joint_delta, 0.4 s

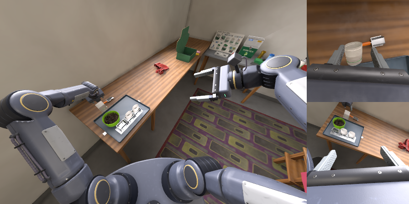R joints 0 -23 -14 106 27 70 84, 348 -229 434, 53 61 -59, 84 -43 33, 110. L joints 10 42 7 81 121 -37 65, 651 336 120, 46 20 -86, 53 -84 8, 65. Torso joints 485. Base. Camera 49 12 718, 64 -13 -76, -17 -98 2

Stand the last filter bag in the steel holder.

L515575552325627281422516 B500500500
